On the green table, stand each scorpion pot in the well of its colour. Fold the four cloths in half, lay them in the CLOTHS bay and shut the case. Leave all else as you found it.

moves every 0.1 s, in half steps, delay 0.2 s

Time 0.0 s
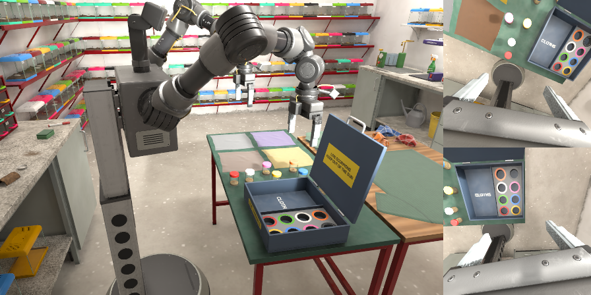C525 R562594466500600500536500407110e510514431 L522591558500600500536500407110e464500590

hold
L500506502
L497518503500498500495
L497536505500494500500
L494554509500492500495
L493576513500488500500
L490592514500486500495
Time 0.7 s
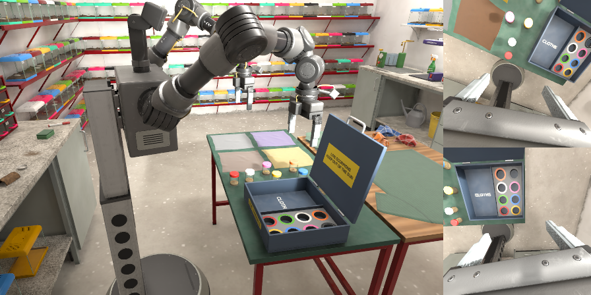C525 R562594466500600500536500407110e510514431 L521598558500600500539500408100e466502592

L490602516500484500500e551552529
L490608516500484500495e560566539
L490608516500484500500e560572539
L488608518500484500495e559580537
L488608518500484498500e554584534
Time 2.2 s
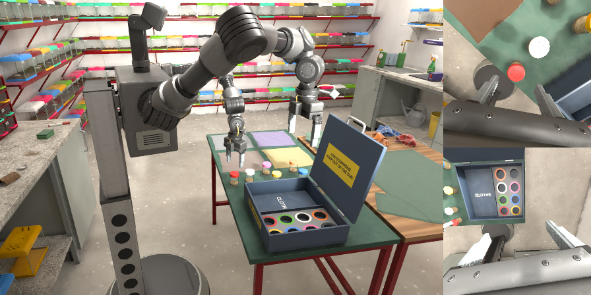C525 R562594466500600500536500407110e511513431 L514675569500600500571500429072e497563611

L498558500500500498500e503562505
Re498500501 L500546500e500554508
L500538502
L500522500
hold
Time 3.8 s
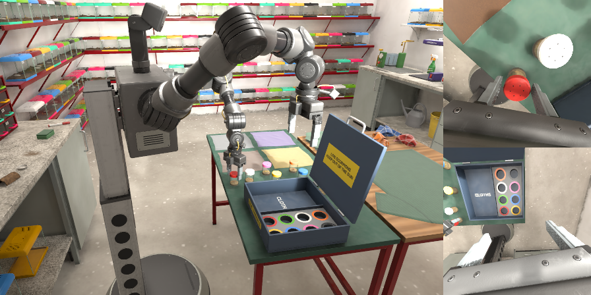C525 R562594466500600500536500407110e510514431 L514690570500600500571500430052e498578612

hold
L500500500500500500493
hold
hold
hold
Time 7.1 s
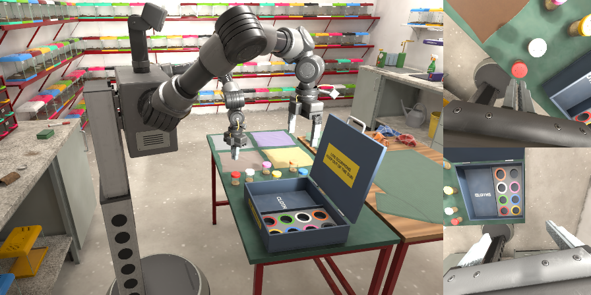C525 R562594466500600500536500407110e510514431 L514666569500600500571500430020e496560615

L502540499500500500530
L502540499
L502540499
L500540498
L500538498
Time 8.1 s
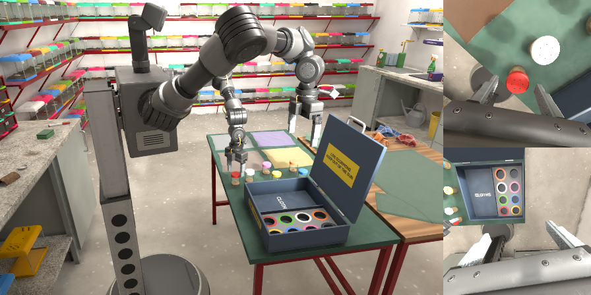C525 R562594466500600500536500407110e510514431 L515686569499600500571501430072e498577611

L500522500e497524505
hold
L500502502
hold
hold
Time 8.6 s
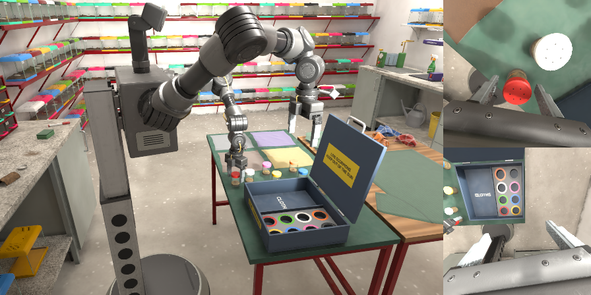C525 R562594466500600500536500407110e510514431 L515692569500600500571500430072e498582611

L500500500500500498460
L500500500500500498460
L500500500500500500460
L500500500500500500460
L498500500500500500460
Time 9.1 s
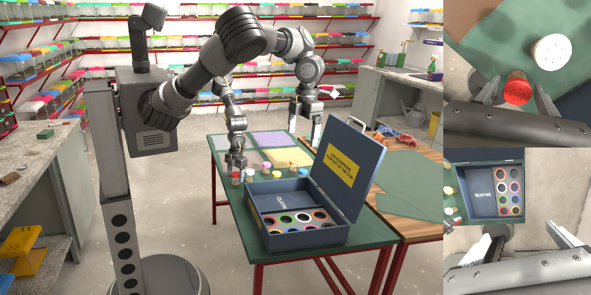C525 R562594466500600500536500407110e510514431 L515692569500600500571500430051e498582611

L498500500500500500490
L500500500500500500490
L500500500500500500490
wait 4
L500494500
L500488500
L500484500
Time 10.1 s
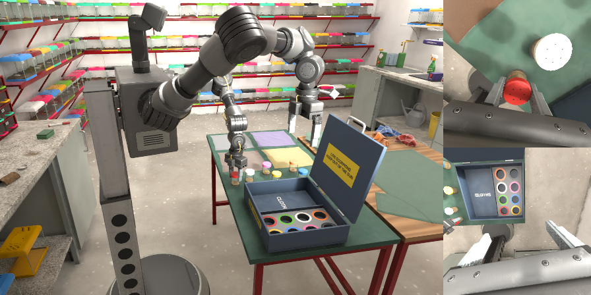C525 R562594466500600500536500407110e510514431 L515692569500600500571500430045e498581611

L500486502
L500490502
hold
hold
hold
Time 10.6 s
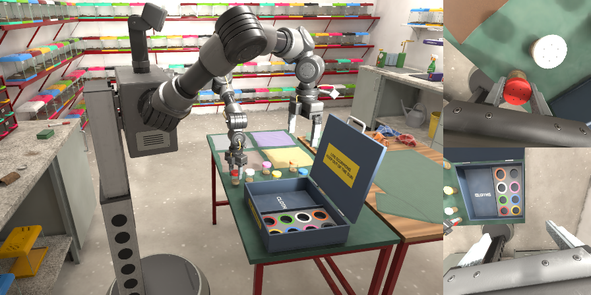C525 R562594466500600500536500407110e510514431 L515689569500600500571500430045e498579612

L500492500
L498484500
L500472500
L500462500
L500450500
L500446500
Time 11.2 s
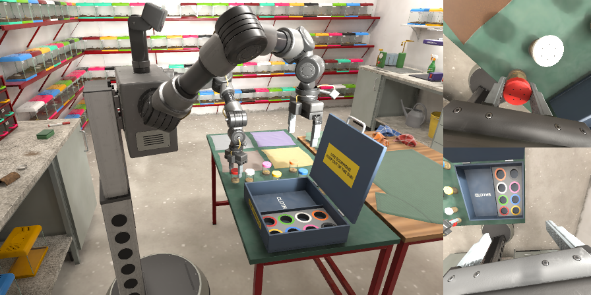C525 R562594466500600500536500407110e510514431 L515685569500600500571500430045e498575613

L500442500
L500444502
L500448500
L500456500
L500466500
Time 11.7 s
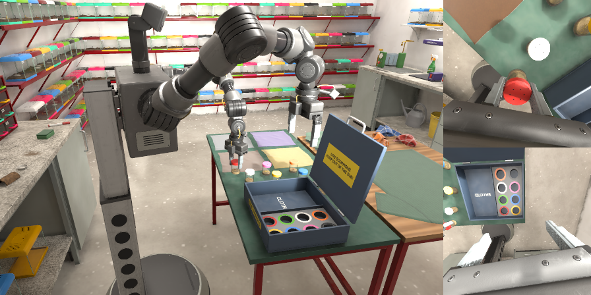C525 R562594466500600500536500407110e510514431 L516672569500600500571500430045e497565615

L500476500
L498488500
hold
hold
hold
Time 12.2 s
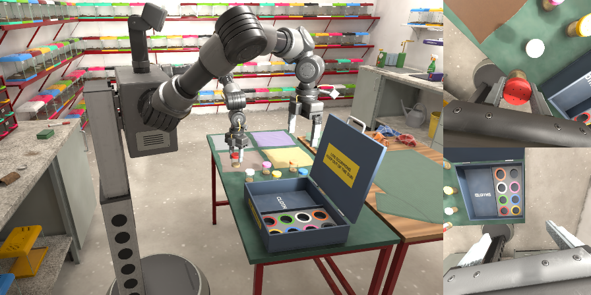C525 R562594466500600500536500407110e510514431 L515665569500600500571500430045e496561615

B500500497
B500500489
B500500477
R499500496 L500498498 B500500464
B500500452
R498500493 L501498496 B500500442
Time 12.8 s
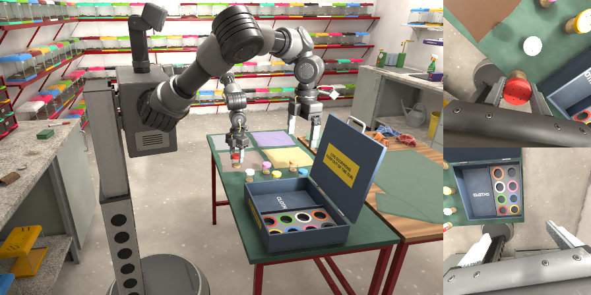C525 R560594460500600500532500405110e504514426 L517665565500600500568500427045e501561610

B500500434
L499500498 B500500428
B500500423
B500500420
B500500421
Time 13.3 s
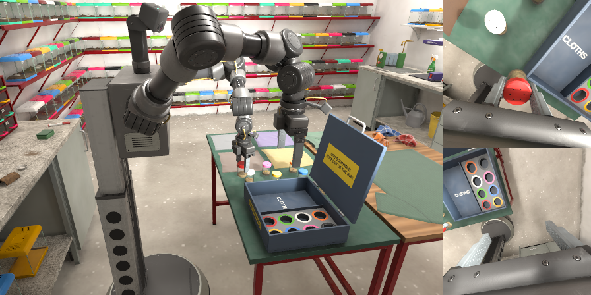C525 R540594427500600500509500400110e476514406 L523665539500600500550500413045e518561586

R498500500 B500500422
B500500425
B500500430
B500500438
B500500448
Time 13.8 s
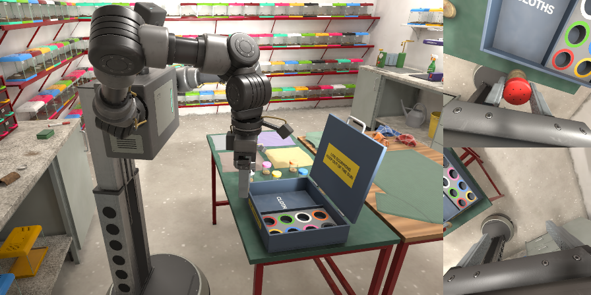C525 R506594395500600500481500402110e440514393 L521665507500600500523500403045e530561554

R501498502 B500500459
R503498505 B500500470
L503500505 B500500482
R505500505
hold
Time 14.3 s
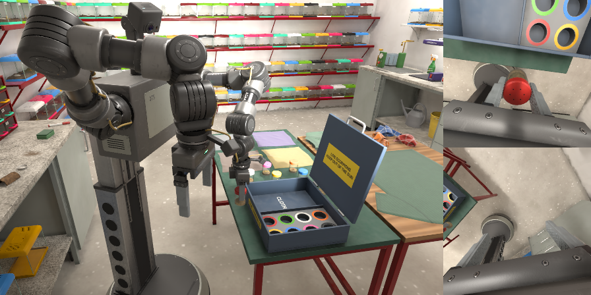C525 R484594382500600500466500406110e421514390 L516665490500600500508500400045e532561538

hold
hold
hold
hold
L508500500
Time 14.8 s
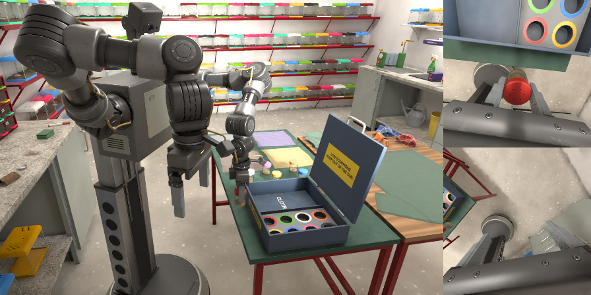C525 R484594382500600500465500406110e422514390 L517665490500600500507500400045e533561538

L517500498500498500500
L532500495500496500500
L543500494500494500500
L555500493500492500500
L562498490500492500500
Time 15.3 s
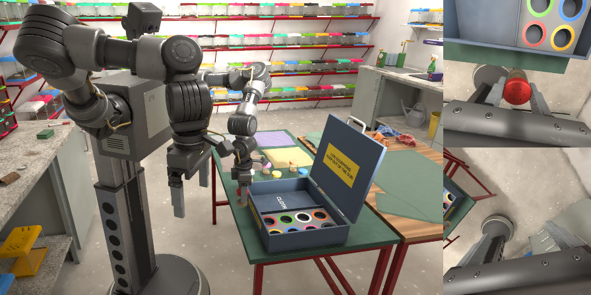C525 R484594382500600500465500406110e422514390 L521665489500600500509500400045e533561538

L568498490498492500500
L569500488498492500500
L566508489500492500500
L558516491500494500500
L540530495500496498500
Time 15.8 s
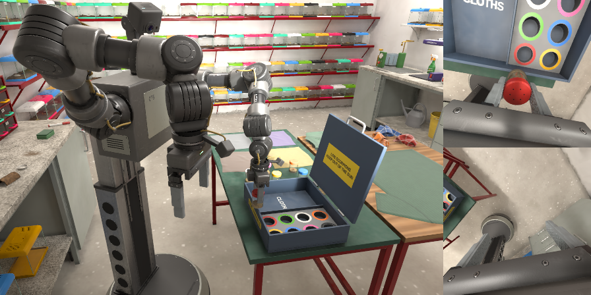C525 R484594382500600500465500406110e422514390 L537666487500600500516500401045e533563539

L523542499
L510546500
L506544501
L504534501
L502524500
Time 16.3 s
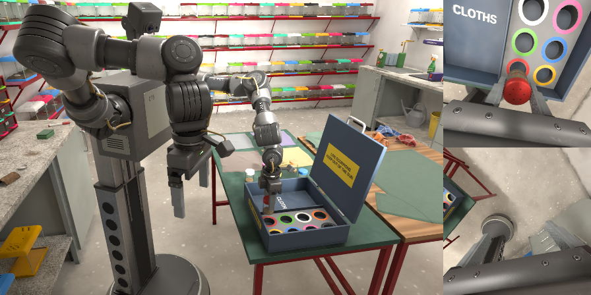C525 R484594382500600500465500406110e422514390 L545674486500600500518500402045e533571536

L500512500
hold
L500500500
hold
hold
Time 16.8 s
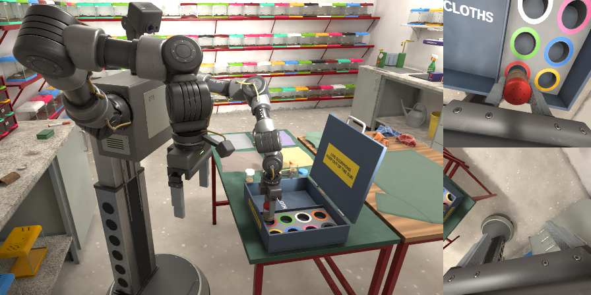C525 R484594382500600500465500406110e422514390 L545679486500600500518500402045e533574536

L500502500500498502500
L502506500
L504510501
L502512500
L502512500
L502512500
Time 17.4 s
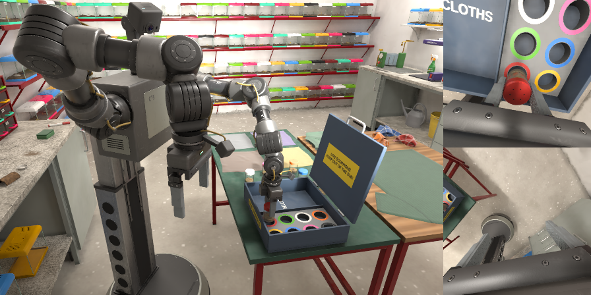C525 R484594382500600500465500406110e422514390 L545681486499600500519500402045e532575535

L500512500
L500512500
L500512500
L500510500
L500512500
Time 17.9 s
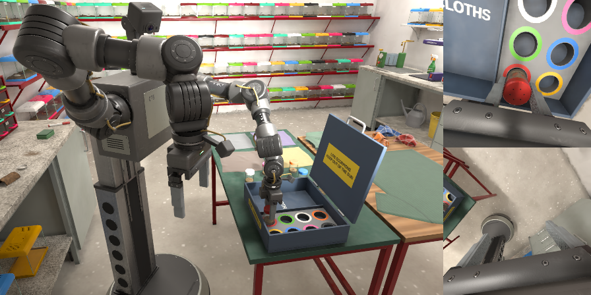C525 R484594382500600500465500406110e422514390 L546684486499600500519500402045e532578535

L500512500
L500512502
L498512500
L500512500
L500512500
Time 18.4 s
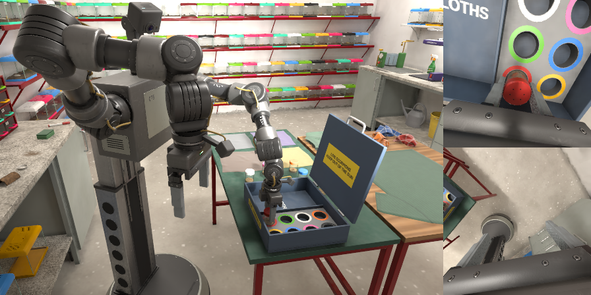C525 R484594382500600500465500406110e422514390 L546687486500600500519500402045e532580534

L500510500
L500512500
L500512502
L500500500
hold
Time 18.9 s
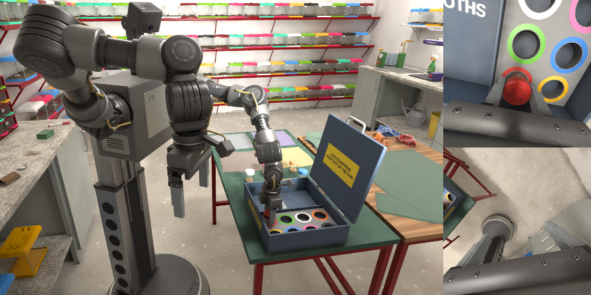C525 R484594382500600500465500406110e422514390 L546689486500600500519500402045e531582534

hold
L500500502
hold
hold
L500500500500500500512
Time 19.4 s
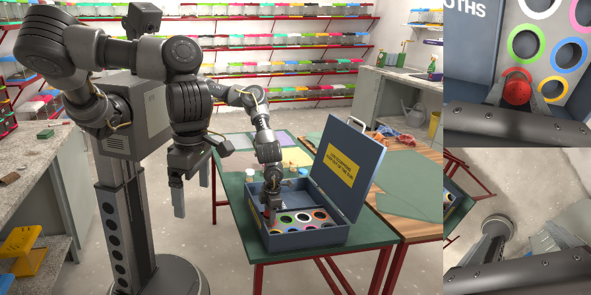C525 R484594382500600500465500406110e422514390 L545689486500600500519500402045e531582534

L500502500
hold
hold
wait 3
L500488502
L500476502
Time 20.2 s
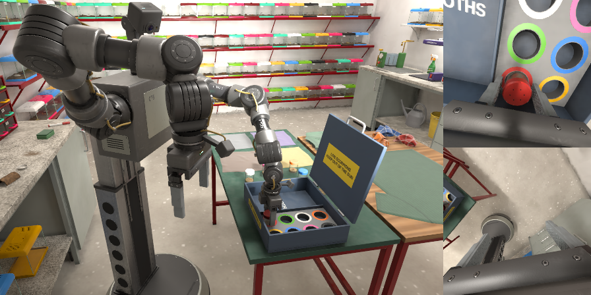C525 R484594382500600500465500406110e422514390 L545689486500600500519500402057e531582534

L502456500
L500442500
L498426508500498500500
L497424522500496500503
L494440552500490500500
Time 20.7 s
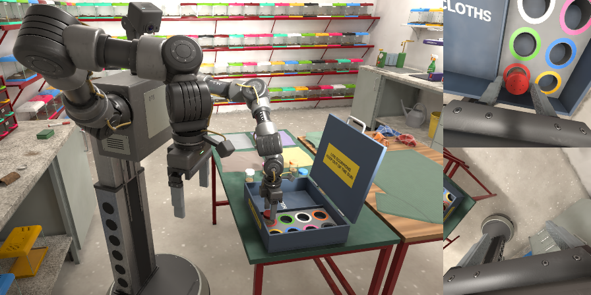C525 R484594382500600500465500406110e422514390 L545678486500600500520500402057e533573536

L490468582500484502504
L488488602500480502500
L486498608500480502500
L484500607500480500500
L485502605500480500504
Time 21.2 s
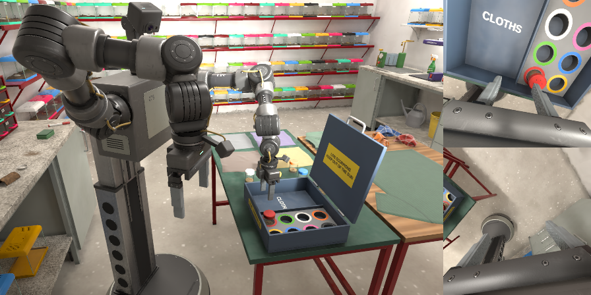C525 R484594382500600500465500406110e422514390 L543670506500600499532499405061e541564556

L482502607502478500500
L484502607501478502500
L484502607501480502500e507508607
L486502610500480500503e501518613
L484504607500480500500
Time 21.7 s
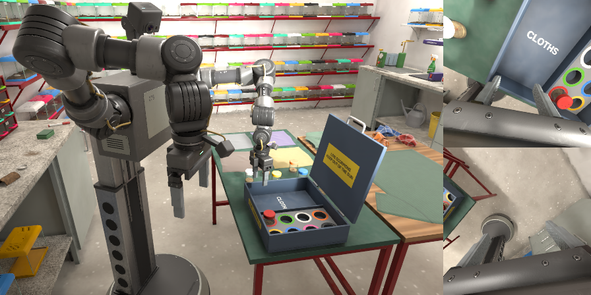C525 R484594382500600500465500406110e422514390 L539670532500600499549500413065e545564582

L485502605500480500500
L485502605502478500500e481520613
L485502605502478500504e473524619
L485508605502480500500e467522611
L486514600500482500500e462514598
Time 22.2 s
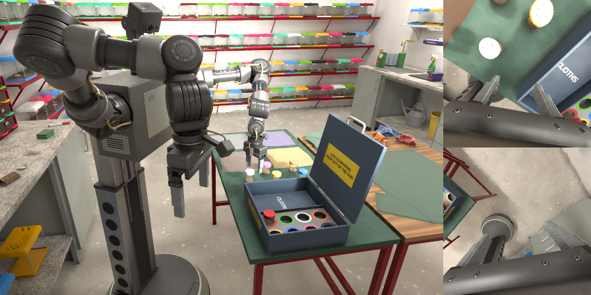C525 R484594382500600500465500406110e422514390 L535671559500600500564500423072e541569611

L490534576500486500500e470530571
Re500498498 L493548548500490500500e478548548
L497556522e489552518
L500560508
L502556499
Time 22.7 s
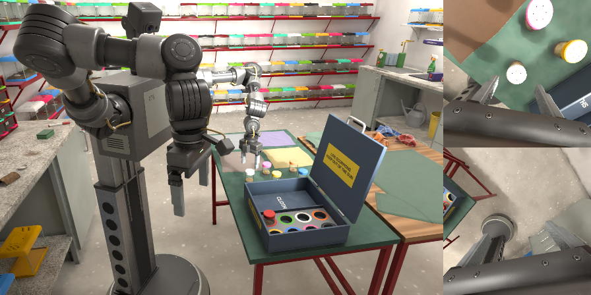C525 R484594382500600500465500406110e422514390 L533680576500600499572500431072e534577627

L500554500
L498544501
L500530500
L500516498
hold
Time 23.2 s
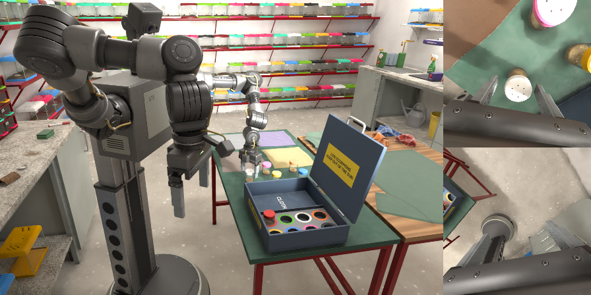C525 R484594382500600500465500406110e422514390 L533692576500600500572500431072e535586625

hold
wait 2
L500500500500500500460
L500500500500500500460
L500500500500500500460
hold
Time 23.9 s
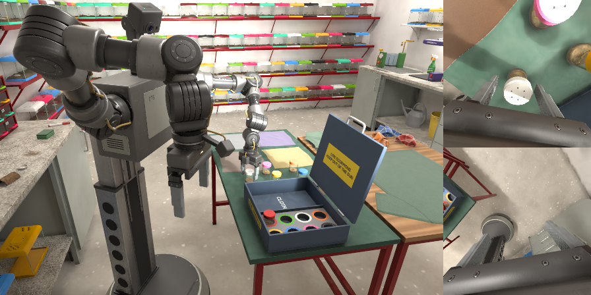C525 R484594382500600500465500406110e422514390 L533692576500600500572500431072e535586625

L500498500500500500460
L500500500500500500460
L500500500500500500490
L500500500500500500490
L500500500500500500490
hold
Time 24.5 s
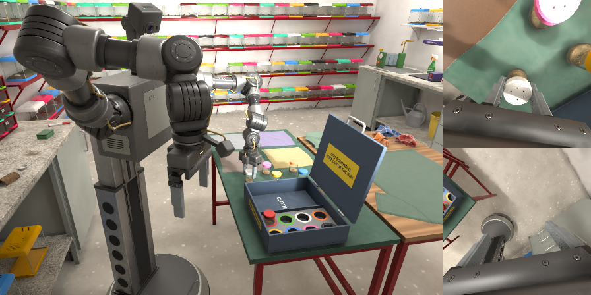C525 R484594382500600500465500406110e422514390 L533692576500600500572500431045e535586625

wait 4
L498490500
L498482500
L500468500
L500458500
L500444500
L500438502
L500434502e498452510
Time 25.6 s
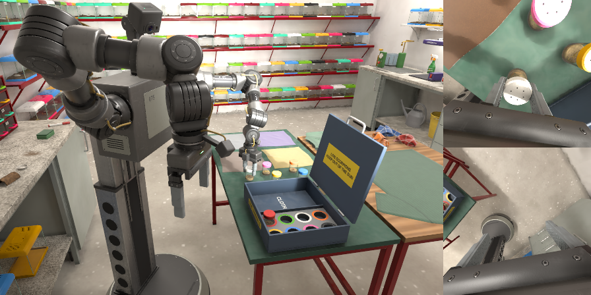C525 R484594382500600500465500406110e422514390 L533685576500600499572499430045e534581627

L500434500
L500440498
L500452500
L500464500
L500474500
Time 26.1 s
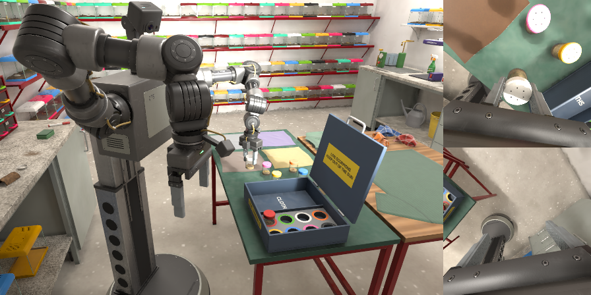C525 R484594382500600500465500406110e422514390 L533670576500600499572499431045e533571629

hold
L502494500
hold
hold
hold
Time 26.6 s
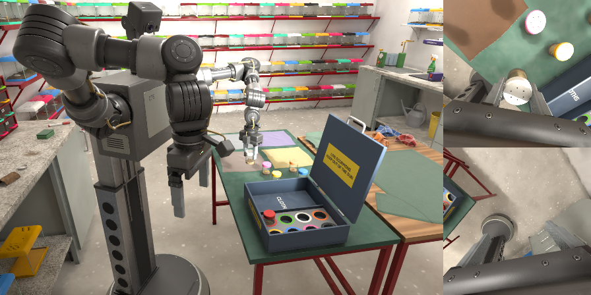C525 R484594382500600500465500406110e422514390 L533665576500600500572500431045e532569630

B500500496
B500500486
B500500470
R497500497 L499500496 B500500454
R495502495 B500500441
B500500433
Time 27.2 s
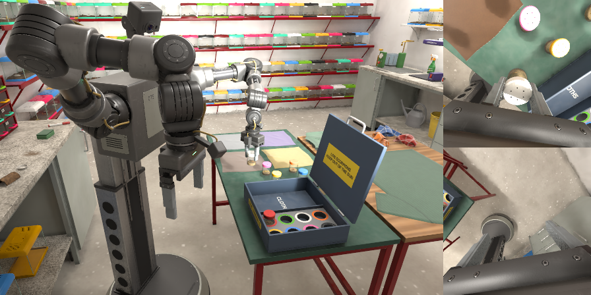C525 R476594379500600500460500408110e411514389 L536666569500600499568499427045e540569621

R495500497 L499498498 B500500429
R498498501 B500500426
B500500428
B500500435
B500500447
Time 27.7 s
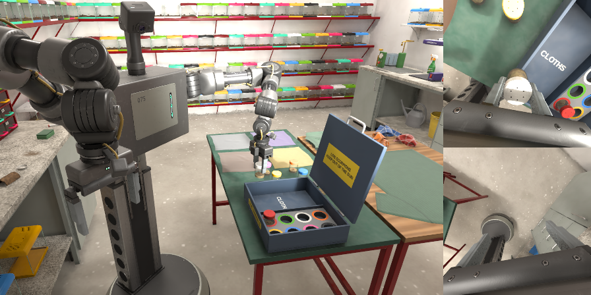C525 R436594367500600500439500421110e376514394 L542665536500600500548500412045e559569584

B500500458
L501500502 B500500474
R503498503 L501500504 B500500489
R506498501
L501500504
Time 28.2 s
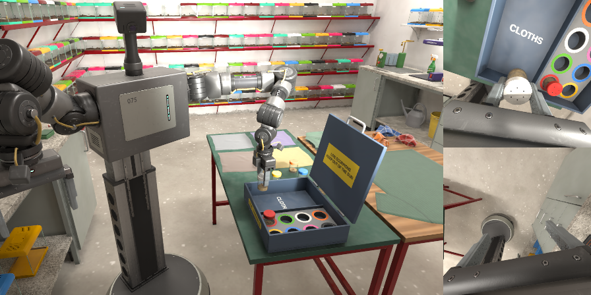C525 R410594365500600500427500431110e358514400 L541665516500600500533500406045e565569565

R502500500
hold
hold
hold
hold
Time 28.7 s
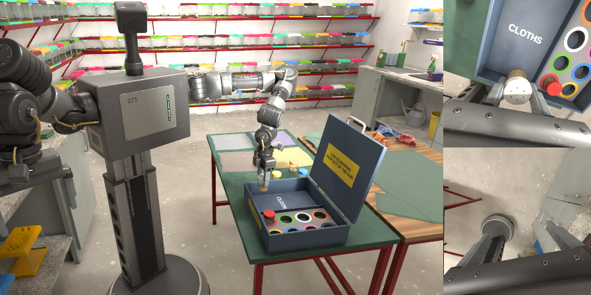C525 R411594365500600500427500431110e359514400 L542665516500600500533500406045e565569565

L502500500
L509500496
L517500490
L531502481
L544502472
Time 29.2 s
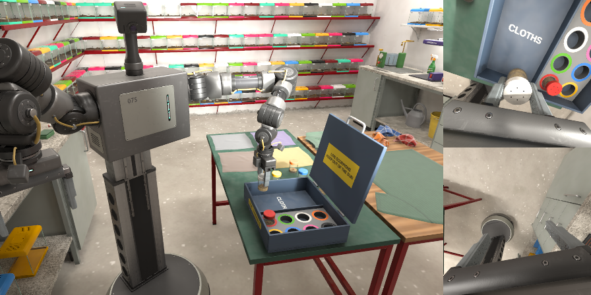C525 R411594365500600500427500431110e359514400 L543665516500600500534500406045e565569565

L558502465
L567504461
L572504458
L570504455
L570502455
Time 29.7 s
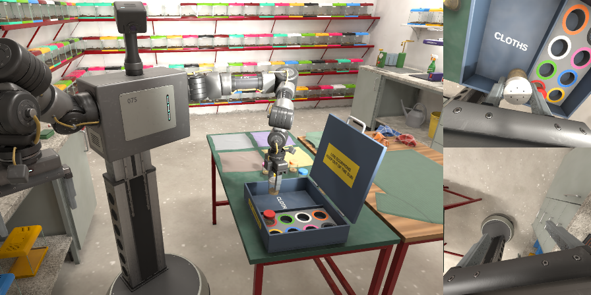C525 R411594365500600500427500431110e359514400 L556666508499600500533500406045e566569560

L570504457e498496456
L572504458
L570508459500502498500
L557524467
L542540473
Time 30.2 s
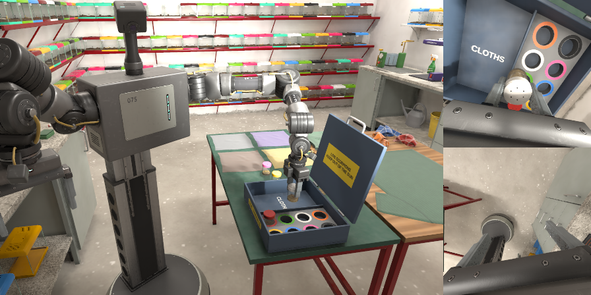C525 R411594365500600500427500431110e359514399 L574667497499600500533500406045e565570549

L522550487
L509550496
L502542500
L500530502
L498514500
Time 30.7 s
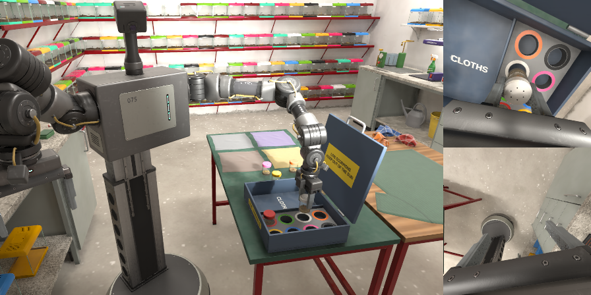C525 R411594365500600500427500431110e359514399 L581678493500600500533500405045e564577542

hold
hold
hold
hold
L500502500
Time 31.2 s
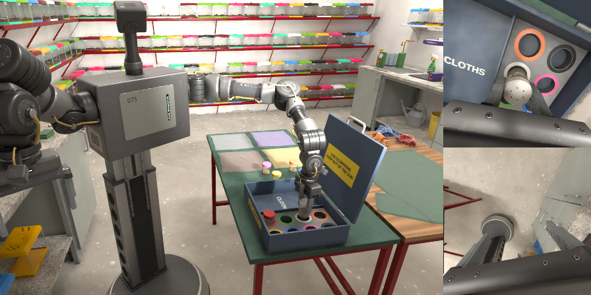C525 R411594365500600500427500431110e359514399 L581681492500600500533500405045e564578541

L500508500
L500512500
L500512500
L500510500
L500512500
L500512500
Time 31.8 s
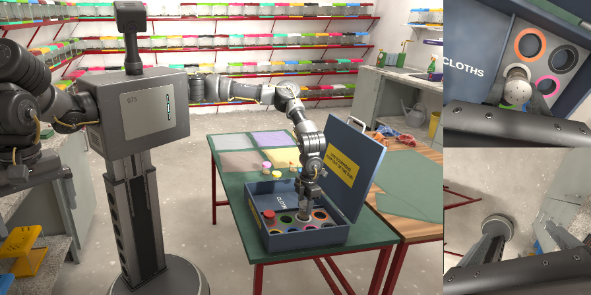C525 R411594365500600500427500431110e359514399 L581683492500600500533500405045e564580541

L500512502
L500512502
L500512500
L500512500
L498512500
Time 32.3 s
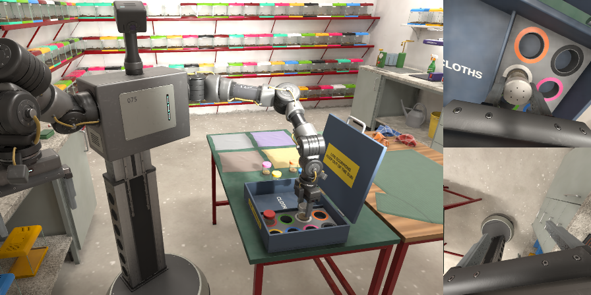C525 R411594365500600500427500431110e359514399 L581686493500600500533500405045e563582540

L498512500
L500512500
L500510500
L500508500
hold
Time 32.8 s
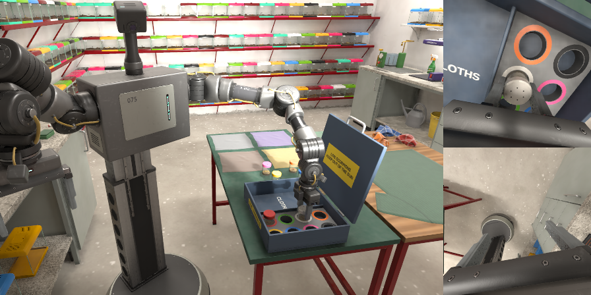C525 R411594365500600500427500431110e359514399 L581689493500600500533500405045e563584539

hold
hold
L500502500500500500510
L500502500500500500509
hold
L500502500
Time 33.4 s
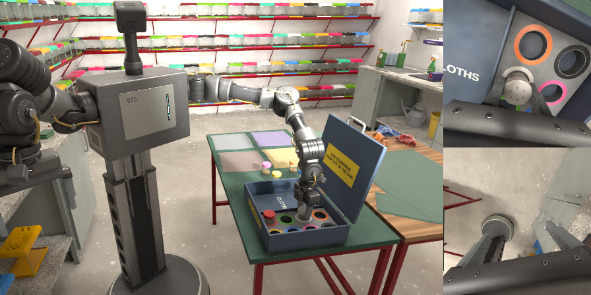C525 R411594365500600500427500431110e359514399 L581690493500600500533500405045e563584539

hold
hold
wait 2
L500490500
L500476500
L500458500
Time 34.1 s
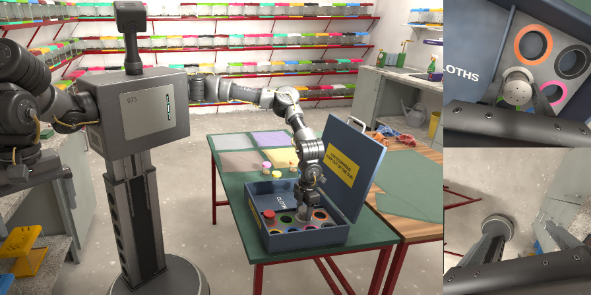C525 R411594365500600500427500431110e359514399 L581689492500600500533500405054e563584539

L500442502
L498430508500498500500
L497428520500494502503
L492444550500488502500
L485466579500482500505
